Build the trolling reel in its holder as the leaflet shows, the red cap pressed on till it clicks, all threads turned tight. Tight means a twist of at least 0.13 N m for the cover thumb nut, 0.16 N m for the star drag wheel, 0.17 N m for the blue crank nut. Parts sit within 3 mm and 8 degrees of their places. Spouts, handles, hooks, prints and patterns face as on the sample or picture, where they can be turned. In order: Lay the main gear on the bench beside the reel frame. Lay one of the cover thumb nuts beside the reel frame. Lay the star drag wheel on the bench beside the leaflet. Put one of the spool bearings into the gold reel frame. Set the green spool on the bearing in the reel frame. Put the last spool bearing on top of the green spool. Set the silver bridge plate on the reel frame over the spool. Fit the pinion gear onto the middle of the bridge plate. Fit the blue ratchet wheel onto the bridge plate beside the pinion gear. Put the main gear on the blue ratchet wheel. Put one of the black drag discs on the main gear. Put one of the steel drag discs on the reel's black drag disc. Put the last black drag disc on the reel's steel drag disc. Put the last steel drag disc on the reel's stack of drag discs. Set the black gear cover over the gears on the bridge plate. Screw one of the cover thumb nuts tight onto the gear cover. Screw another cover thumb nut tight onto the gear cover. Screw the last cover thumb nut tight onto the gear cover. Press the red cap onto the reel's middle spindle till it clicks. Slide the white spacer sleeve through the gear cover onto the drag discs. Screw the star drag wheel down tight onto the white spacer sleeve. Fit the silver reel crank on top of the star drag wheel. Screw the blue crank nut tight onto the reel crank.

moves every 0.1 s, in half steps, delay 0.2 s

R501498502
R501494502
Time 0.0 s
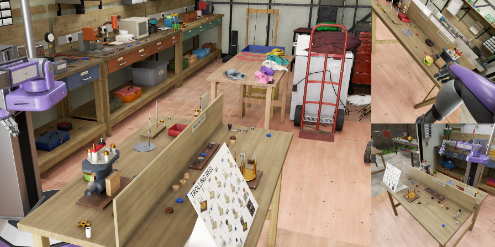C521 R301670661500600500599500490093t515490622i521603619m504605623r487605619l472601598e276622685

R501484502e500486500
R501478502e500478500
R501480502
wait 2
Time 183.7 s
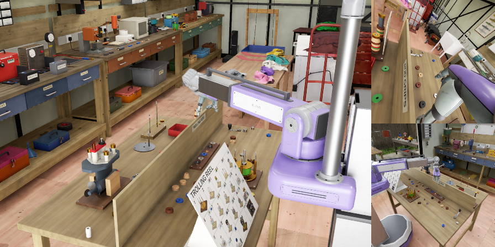C521 R529673734500600500587500549064t515491622i516603619m506537587r492531578l482532570e523623698

R501492498
hold
hold
hold
B505499500
B517496500
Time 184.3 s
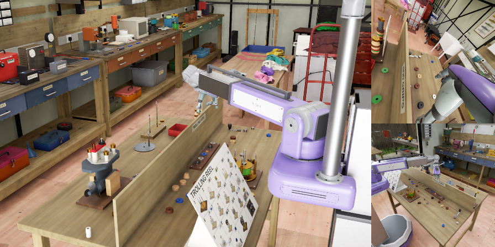C521 R529668735500600500587500550065t515490622i516603619m506537587r492531578l482532570e522619698

B532493499
B543491499
B548491499
B544491499
B535493499
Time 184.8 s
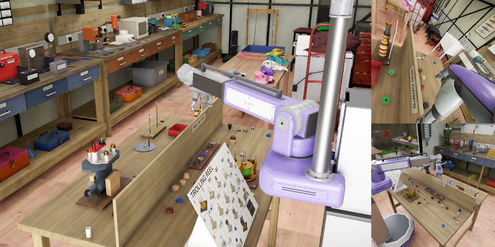C521 R520668741500600500587500549065t515490622i516603619m506537587r492531578l482532570e513620704

B520496500
hold
hold
hold
hold
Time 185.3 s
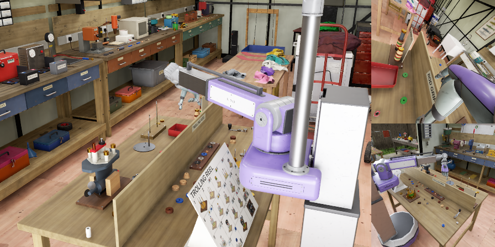C521 R507669749500600500587500549065t515490622i516603619m506537587r492531578l482532570e501619712

hold
hold
hold
R492520502500498500500t500502500i500499500
R481546505500496500500t500506500i500496501
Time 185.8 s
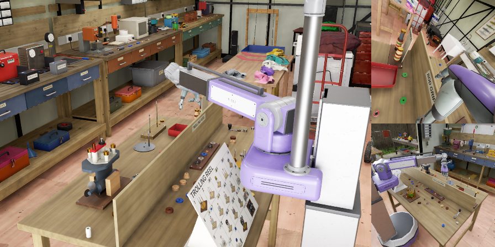C521 R507668749500600500587500549065t515490622i516603619m506537587r492531578l482532570e500620712

R469572509500492500500t500509500i500493502
R463586511500490500500t500511500i500491503
R460596513500490500500t500510498i499490501
R458598512502490501500t500511492i499489494
R458598512502490501500t500511487i500489488
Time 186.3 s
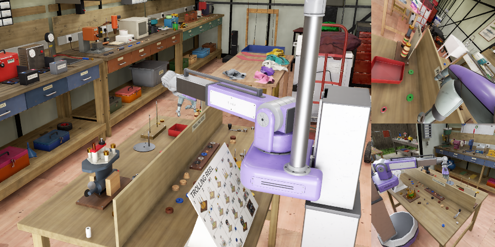C521 R502681750500600500585500553053t515499622i516597621m506537587r492531578l482532570e496630713

R459598510499490502500t500509488i501489485
R458596512499490502500t501509491i502490489
R461590511500490500500t502509494i502490494
R469574509502492501500t501510496i501491498
R477554507502494501500t500503499i500499499r500500499
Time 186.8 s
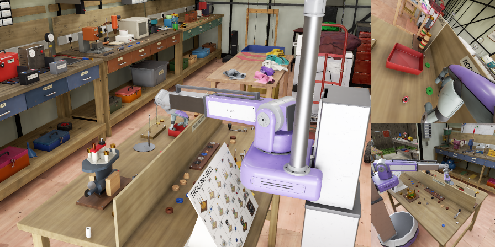C521 R492703753500600499581500559030t515513609i515580609m506537587r492531578l482532570e487652716

R487528502t500507498i501495498m500499497r500499497l501500498
R496510500t500501499i500498500m501500500r500500499l501500500
Rt500503499m500500501
R503498499t500502499i500496499m500500501r500500499l500500501
Rt500499500i500499500m500500501r500500501l500501501
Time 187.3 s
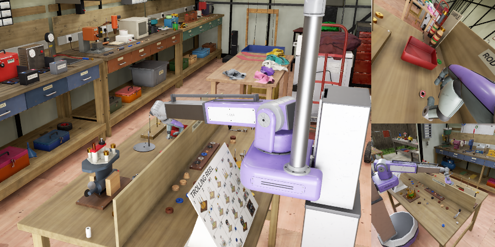C521 R486718755500600500577499563013t517525604i517571604m506536585r492531577l482532569e483662717

Rt501500500i500498500r499500500
Ri500501501
hold
hold
R501496498
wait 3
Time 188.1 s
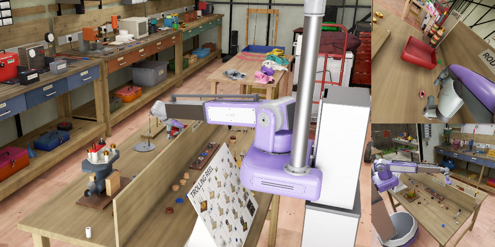C521 R486718755500600500577500563012t518525604i518569605m507536587r491531578l481533570e483662717

R499514502
R498532503499498502500
R497542505
R497542505
R498536503
R502530501
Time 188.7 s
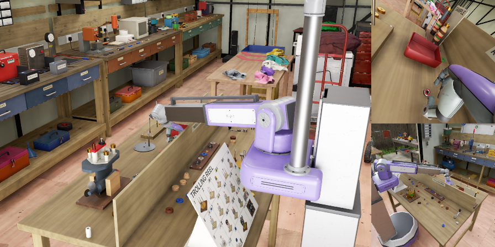C521 R485724756500600500577500564012t518525604i518569605m507536587r491531578l481533570e483667717

R503516499500500500500
hold
hold
Rt500503500i500498500
Rt500507500i500494500
Rt500510500i501491499
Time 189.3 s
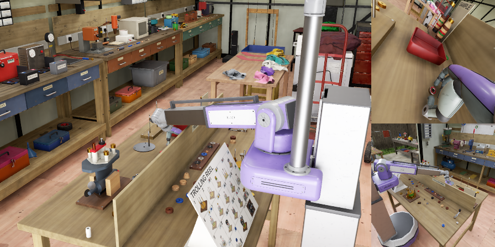C521 R485729757500600500577500564012t518525604i518569604m507536587r491531578l481533570e482672718

Rt500506500i500500501
Rt500500499i500500501m500499497r501499497l501499498
Ri500501500m500498496r501499496l501499497
Rt500499499i500499500m500498496r501499496l502499496
Rt500501500m500498496r500499496l501499496
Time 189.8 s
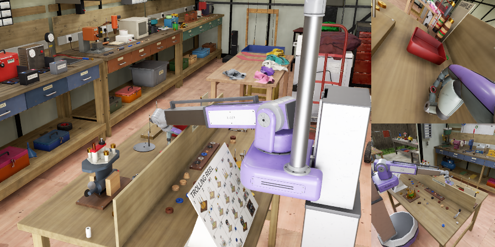C521 R485729756500600500577500564002t518532604i518564604m507536585r491531577l482532569e482672718

Rt500502500i500499500m500499496r500499496
Ri500498500l501500498
Rm500500497r500500497
R500498500t500502500
R500490500r500500498
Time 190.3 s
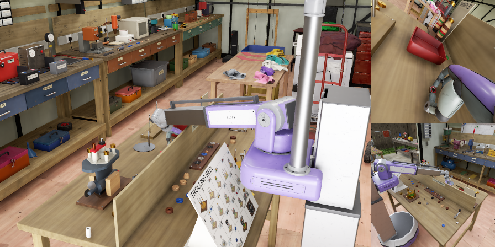C521 R485729756500600500577500564001t517532603i518563604m507534580r492530572l483531564e483672718

R501478498t500502499
R505462491i500498499
R512448484t500502499
R517430471i500497499
R524412461
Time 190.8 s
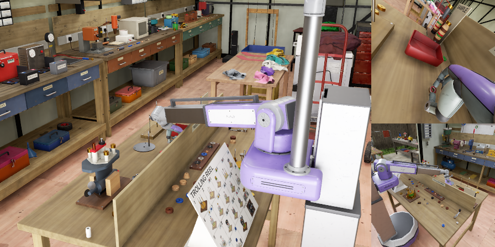C521 R485724756500600500577500564000t517533603i518563604m507534578r492530571l483531564e483669717

R526402453
R529400452
R530400453
R534400455
R536400456
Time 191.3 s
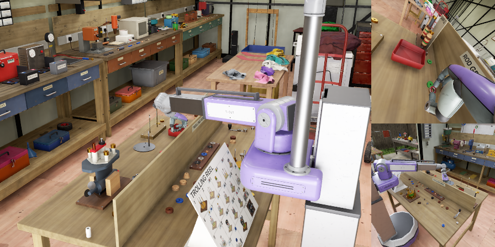C521 R491703746499600500577500564000t517533604i518562604m507534578r492530571l483531564e489651708

R536402456
R536402456
R535408458
R530424462
R521446468
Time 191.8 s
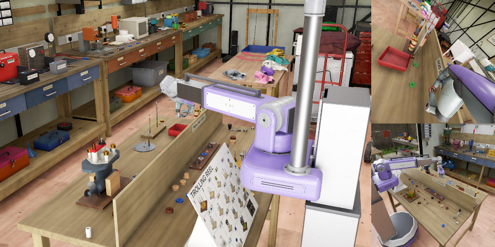C521 R499678735499600500577501564000t517533604i518562604m507534578r492530571l483531564e498630697

R511470481
hold
hold
hold
hold
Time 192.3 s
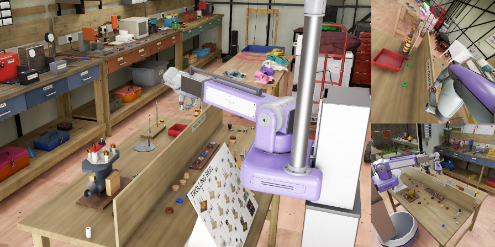C521 R503669729500600500577500564000t517533604i518562604m507534578r492530571l483531564e502620691

hold
R502500501
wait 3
B497501500
B488503500
B475505500
B462508500
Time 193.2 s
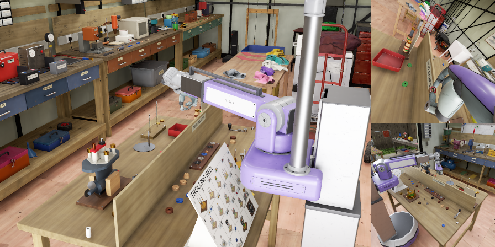C521 R503669730500600500577500564000t517533604i518562604m507534578r492530571l483531564e502620691

B452510499
R502498497 B444512499
B438513499
B435514500
B436514500
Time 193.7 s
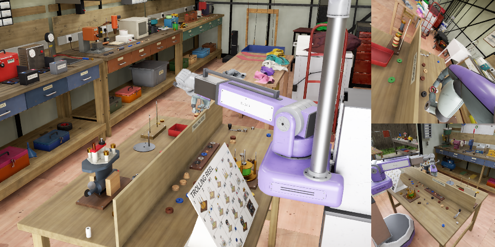C521 R521669719500600500577500564000t517533604i518562604m507534578r492530571l483531564e520620680

B439514500
B446512499
B455509499
B467507500
B479505500
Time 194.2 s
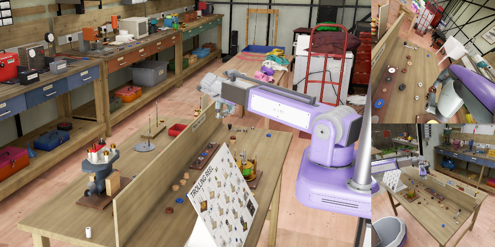C521 R546669702500600500577500564000t517533604i518562604m507534578r492530571l483531564e547620662

B492504500
B499512500
B501527500
B500543500
B500550500
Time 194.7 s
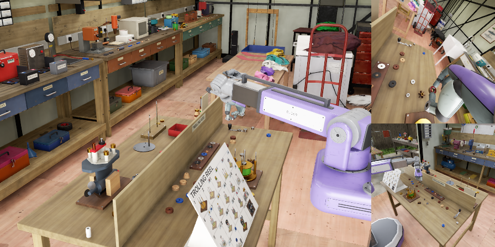C521 R556669695499600500577501564000t517533604i518562604m507534578r492530571l483531564e555620656

B500549500
B500538500
B500523500
hold
hold
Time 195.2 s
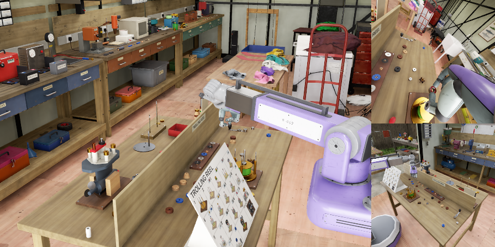C521 R548669673500600500577500564000t517533604i518562604m507534578r492530571l483531564e547620635

hold
hold
hold
hold
hold
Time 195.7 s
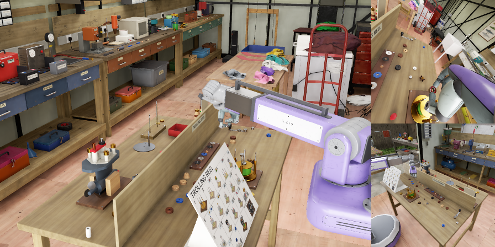C521 R547669672500600500577500564000t517533604i518562604m507534578r492530571l483531564e546620633

R517514491500504500500
R534532483500508500500
R551552472500512500500
R562560467500514500500
R568566464500516500500
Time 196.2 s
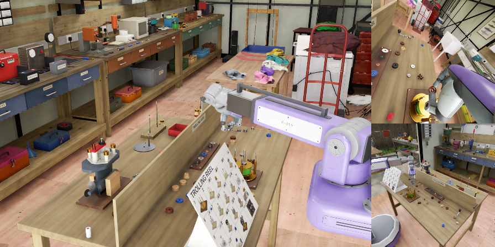C521 R551673669500600500579500561000t517533604i518562604m507534578r492530571l483531564e548623632

R568566464500516500500
R555554470500514500500
R541538478499510497500
R522520490499506497500
hold
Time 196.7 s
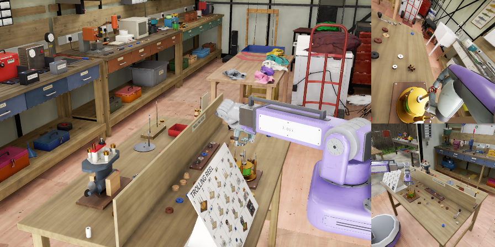C521 R565688662499600500586500552000t517533604i518562604m507534578r492530571l483531564e560635625

R500500500
hold
hold
R501506498499500502500
R501512498
R501514498
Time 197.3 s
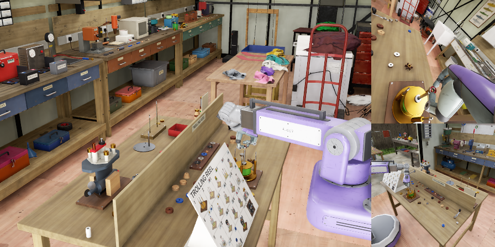C521 R568690660501600500587500549000t517533604i518562604m507534578r492530571l483531564e562638625

R498512499
hold
R500502500
hold
hold
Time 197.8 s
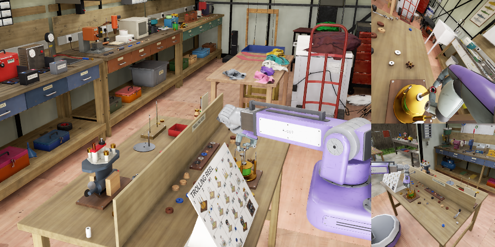C521 R568693660500600500587500549000t517533604i518562604m507534578r492530571l483531564e562640625

R501502498
R501504498
hold
hold
hold
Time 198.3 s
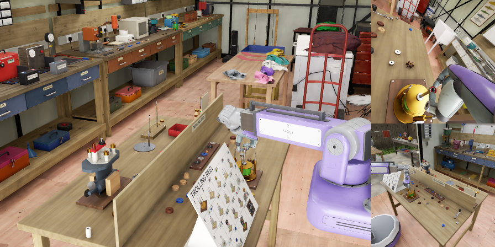C521 R568694660500600500587500549000t517533604i518562604m507534578r492530571l483531564e562641624

R502522501
R502544501
R500560500
R500558500
R501546498
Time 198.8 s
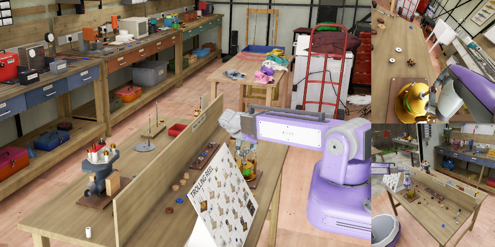C521 R568700660500600500587500549000t517533604i518562604m507534578r492530571l483531564e562644625

R501532498
R500514500
hold
hold
hold
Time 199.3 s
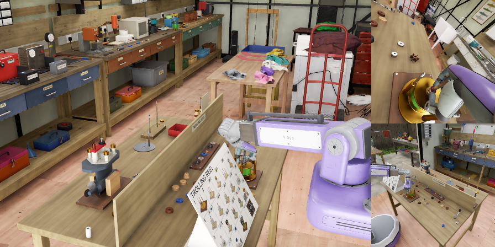C521 R568709660500600500587500549000t517533604i518562604m507534578r492530571l483531564e561653625

Rt500501500i500499500r500500499
Rt499500500i500501500r500500499
Rt500499500r499500500
Rr499500500
Rt501498500i500501500r500500499
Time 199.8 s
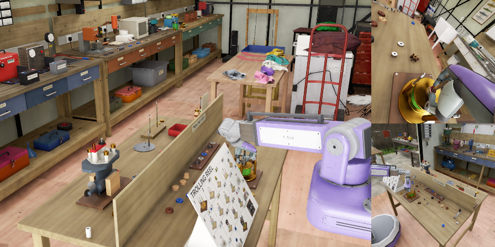C521 R568708660500600500587500549001t517533604i518563605m507534578r492530571l483531564e561653625

Rt500498500r500500499
Rt500495500i499505500r501500500
Rt500495500m500501503r500501503l500500502
Rl499501504
Ri500502501m500501503r499501503
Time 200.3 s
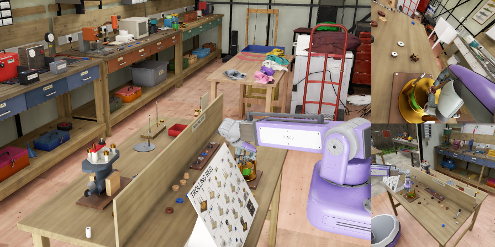C521 R568708660500600500587500549006t517529604i518566605m507534578r492530572l483531564e561652625

Rm500501503r499501503
Rm500501503l500501502
Rm500501503r500500502l500501502
Rm499501504l500500503
Rr500500501
R501496498
R501476498l501500501
R500452500
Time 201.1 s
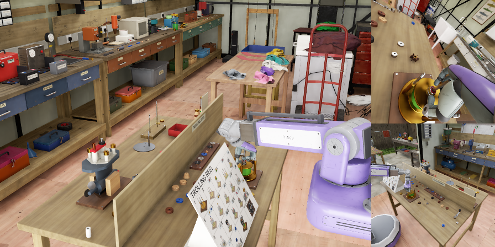C521 R568708660500600500587500549011t517526604i518570606m506536586r491531578l481532570e561652625

R502428501
R496418502
R474420508
R447428515
R422440521
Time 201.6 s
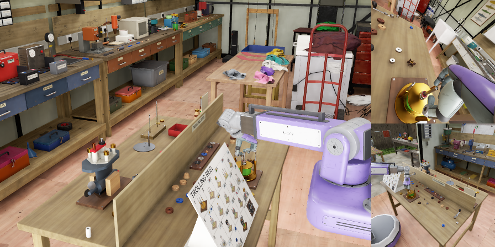C521 R567696660500600500587500549011t517526604i518570606m506536586r491531578l482532570e562642625

R410450523
R401458525
R400460527
R404460532
R412458534
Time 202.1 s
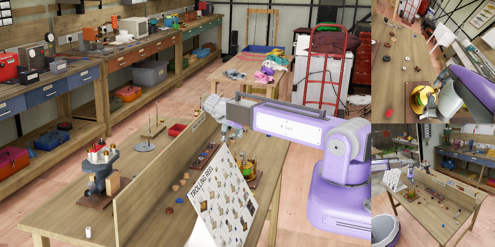C521 R549682665500600500587500549011t517526604i518570606m506536586r491531578l482532570e545631630

R430468528
R447478519
R472490509
hold
hold
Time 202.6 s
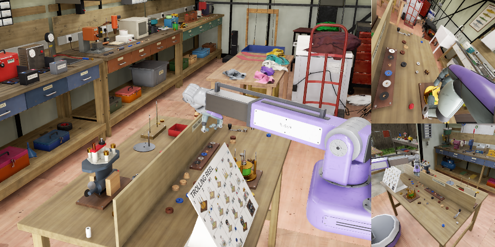C521 R529674672500600499587500549011t517526604i518570606m506536586r491531578l482532570e526624639

R503498499
hold
hold
B500499500
B500491500
B500476501
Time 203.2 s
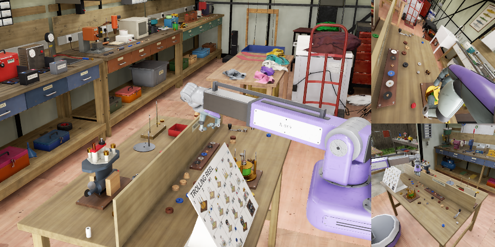C521 R528673672500600500587500549011t517526604i518570606m506536586r491531578l482532570e524623639

B500460502
B499450502
B499449501
B500457501
B500470501
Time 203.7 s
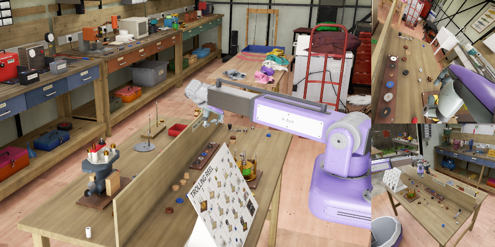C521 R533673688500600500587500550011t517526604i518570606m506536586r491531578l482532570e529624652

B501487501
B507498500
B518502500
B530501500
B541500500
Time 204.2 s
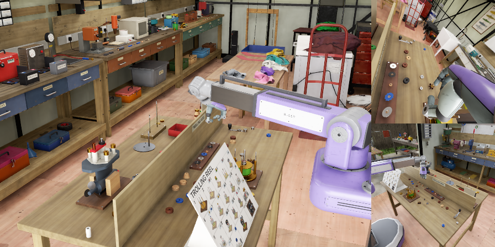C521 R535673697500600500587501550011t517526604i518570606m506536586r491531578l482532570e533623664

B550499500
B556499501
B558500501
B558500500
B555500500
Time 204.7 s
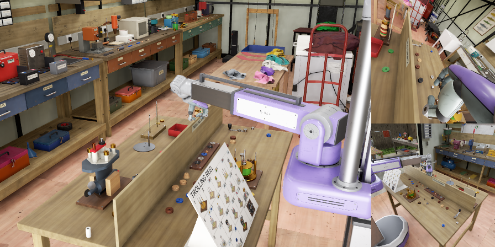C521 R513673706500600500587500550011t517526604i518570606m506536586r491531578l482532570e513623671

B550500500
B541500501
B530500500
B518500500
hold
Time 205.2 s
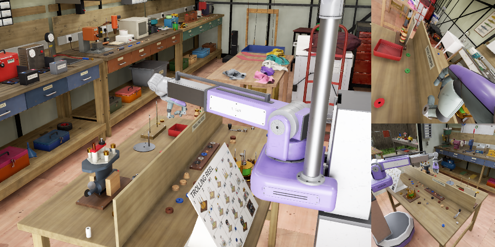C521 R488673714500600500586500550011t517526604i518570606m506536586r491531578l482532570e487623680

hold
hold
hold
hold
hold
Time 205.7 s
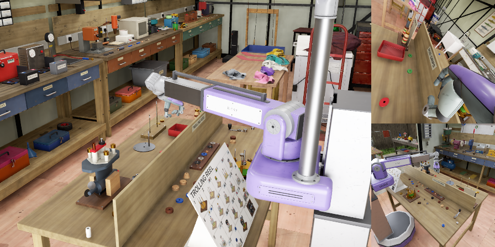C521 R486673715500600500587500550011t517526604i518570606m506536586r491531578l482532570e483623682

hold
R495506509500486500500t500503500i500497499
R484514518500472500500t500505500i500495499
R475524527500462500500i500495499
R468526530500460500500t500499500i500499500
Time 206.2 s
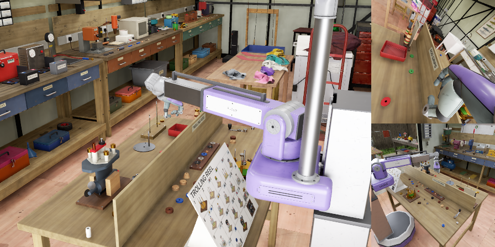C521 R485674716500600499584500555010t517527604i518568605m506536586r491531578l482532570e483624682

R464530532502460501500t500500499i500498499m500499498r500499497l501500498
R460532532502460501500t500499500i500499500m500501500r500500499l500501500
R454536533502458501500t500499500
R450534536502460501500t500501499i500497499m500500499r500500498l501500499
R448536539501460503500t500502500i500499500m500500501r500500501l501500501
